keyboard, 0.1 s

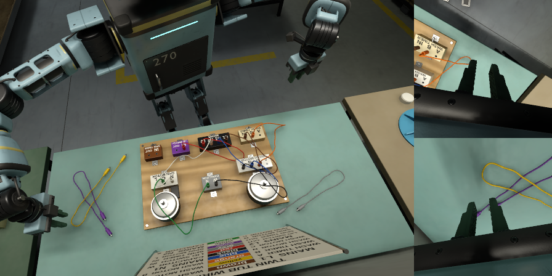R -522 811 142, 14 99 -2, -20 4 98, 23. L 291 682 616, -7 99 13, 89 1 45, 23. Base. Camera 916, -4 88 48, 100 5 0

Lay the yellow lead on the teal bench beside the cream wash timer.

R> a4 f11 s2 e1
